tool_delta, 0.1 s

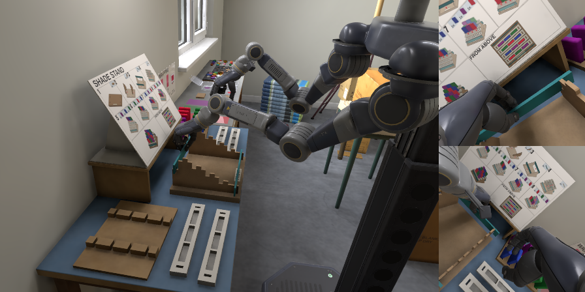R 35 401 1135, 0 100 0, -100 0 -8, 30, tips 15 24 124, 24 69 125, 6 69 125, -10 40 66, -21 39 60. L -110 531 963, -10 99 1, 98 10 -16, 0, tips 15 -39 124, 24 -53 125, 6 -53 126, -10 -40 62, -19 -35 60. Base. Camera 644, 2 47 88, 100 -5 0

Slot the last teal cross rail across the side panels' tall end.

R500500500500500500501t500500500m500500500r500500500l500500500 L500500502499499500500t506460476i495521489m498522486r500500500l501500500 B500500500
